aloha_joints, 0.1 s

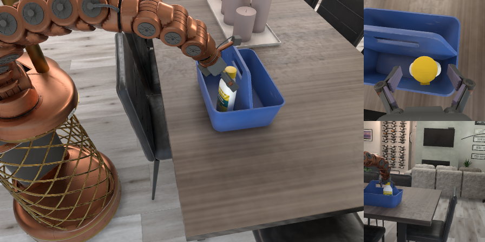R joints 12 15 -29 9 -127 -17 -28, 666 451 176, 34 48 -81, 82 -58 0, 96. Torso joints 504. Camera 954 -223 753, -39 55 -74, 81 58 0
[0.210, 0.266, -0.506, 0.149, -2.218, -0.299, -0.496, 1.00, 0.504]

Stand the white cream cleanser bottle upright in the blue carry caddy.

[0.239, 0.229, -0.501, 0.154, -2.129, -0.329, -0.529, 1.00, 0.504]
